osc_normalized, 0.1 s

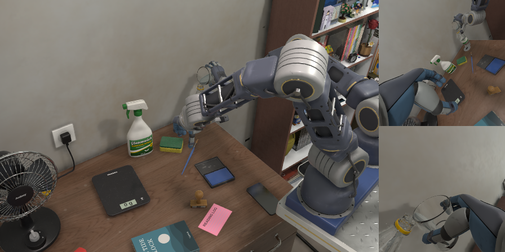R 936 -193 248, 74 -30 -61, 52 -33 79, 70, tips 13 -1 105, 18 81 106, 3 80 105, -11 79 102. L 610 290 390, 0 0 -100, -94 35 0, 48, tips 12 -9 104, 20 -69 105, 6 -69 105, -8 -34 55. Camera -73 1008 1263, 52 -56 -64, -72 -69 2

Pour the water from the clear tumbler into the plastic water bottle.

[0.000, 0.003, 0.004, -0.018, 0.006, 0.000, -0.36, 0.000, 0.000, 0.000, 0.000, 0.000, 0.000, 0.000, 0.000, 0.000, 0.000, 0.000, 0.000, 0.000, 0.000, 0.000, 0.000, 0.000, 0.000, -0.18, 0.000, 0.000, 0.000, 0.000, 0.000, 0.000, 0.000, 0.000, 0.000, 0.000, 0.000, 0.000]
